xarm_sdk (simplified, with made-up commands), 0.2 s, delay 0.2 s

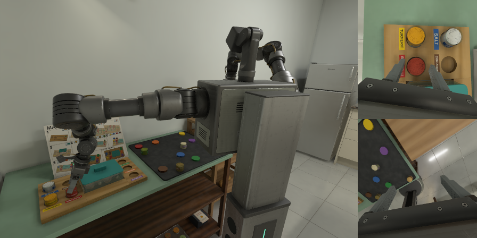R 561 -279 1178, 0 0 -100, 0 -100 0, 110. L 245 730 848, -6 43 -90, 99 13 0, 60. Base. Camera -564 490 1402, 90 -31 -30, -31 -95 3
right.set_servo_cartesian([560.8, -278.9, 1178.5, 180.0, 0.1, 0.0])
right.set_gripper_position(850)
left.set_servo_cartesian([244.9, 730.5, 848.4, 180.0, -25.9, 97.4])
left.set_gripper_position(461)
base.move(0.0, 0.0, 0.0)

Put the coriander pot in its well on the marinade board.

right.set_servo_cartesian([560.5, -279.4, 1178.5, 180.0, 0.0, 0.0])
left.set_servo_cartesian([308.1, 709.9, 892.5, 179.8, -25.4, 98.0])
left.set_gripper_position(507)
